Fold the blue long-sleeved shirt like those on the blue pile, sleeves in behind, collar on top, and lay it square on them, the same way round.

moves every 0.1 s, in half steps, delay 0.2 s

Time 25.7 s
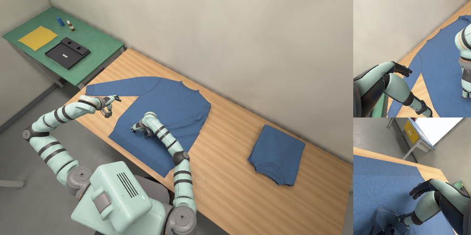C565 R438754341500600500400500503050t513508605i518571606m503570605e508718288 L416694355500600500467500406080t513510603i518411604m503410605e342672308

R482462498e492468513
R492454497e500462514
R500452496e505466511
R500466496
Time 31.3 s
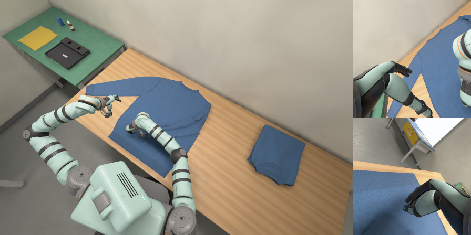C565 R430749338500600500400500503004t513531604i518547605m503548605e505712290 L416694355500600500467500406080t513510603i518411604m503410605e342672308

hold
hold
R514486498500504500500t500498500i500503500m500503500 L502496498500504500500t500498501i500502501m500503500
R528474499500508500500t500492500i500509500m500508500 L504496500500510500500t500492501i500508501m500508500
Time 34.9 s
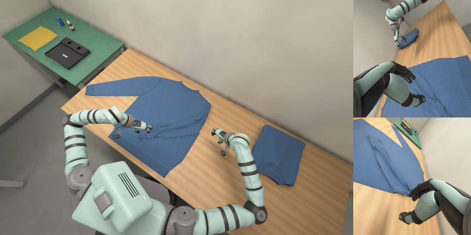C565 R562718317499600500455499589040t513513604i518566605m503565605e584691229 L459701320500600500400500495040t513487604i518435605m504435605e368688329

R587496462498518500500 L558504439498518500500e578512518
R589496461498516498500 L558504437500518498500
R589496461500516498500 L560504435500518498500
R588496458500518498500 L561506433500518498500
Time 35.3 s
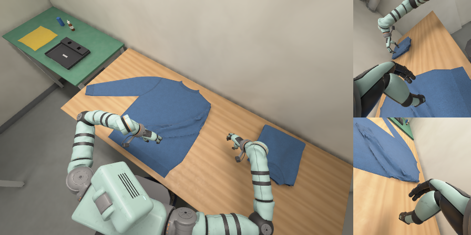C565 R582717309499600500467500594040t513513604i518566605m503565605e584687218 L472702307499600500400499509040t513487604i518435605m504435605e384688333

R580496459500516498500 L556506436500518498500
R571496462500514500500 L549504442498516498500e575510493
R554496470498512500500 L538502456498510498500e561512491
R537496478498508498500 L526500469500508498500
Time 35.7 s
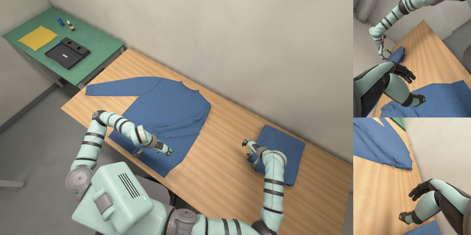C565 R601717301500600501479499598040t513513604i518566605m503565605e584683211 L486704293499600500403499522040t513487604i518435605m504435605e403688334

R518496488 L512500483
hold
L496496498
R496496498
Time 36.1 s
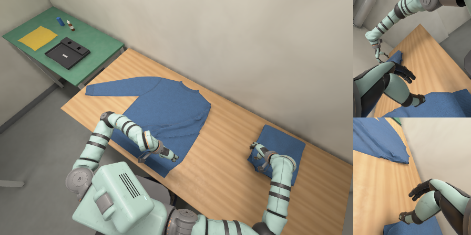C565 R609717297500600500484500599040t513513604i518566605m503565605e584682209 L491705287500600500404500527040t513487604i518435605m504435605e413689333

R498496498
hold
hold
L496494498
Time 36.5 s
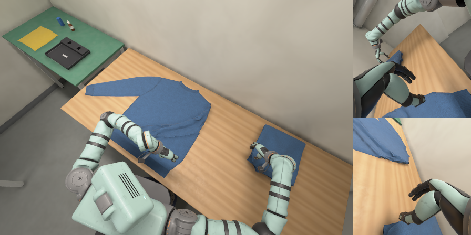C565 R609717297500600500484500599040t513513604i518566605m503565605e584682209 L491705287500600500404500527040t513487604i518435605m504435605e413689333

hold
hold
hold
B501500504
B504502516
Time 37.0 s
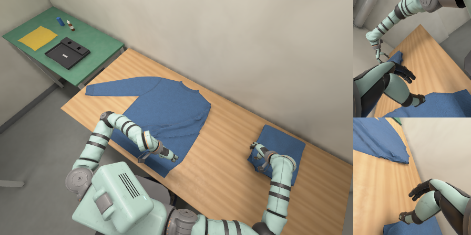C565 R608717297500600500484500599040t513513604i518566605m503565605e584682209 L491704287500600500404500527040t513487604i518435605m504435605e413688333

B509504532
B513505546
L493500505498500500500 B516507557
L496498502 B518508564
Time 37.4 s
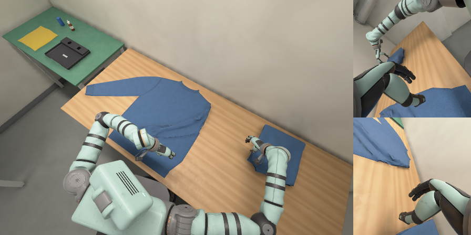C565 R603717311500600500477500597040t513513604i518566605m503565605e584683219 L486704292500600501402500520040t513487604i518435605m504435605e407689333

B518508566
B517507563
B515506555
B511505542
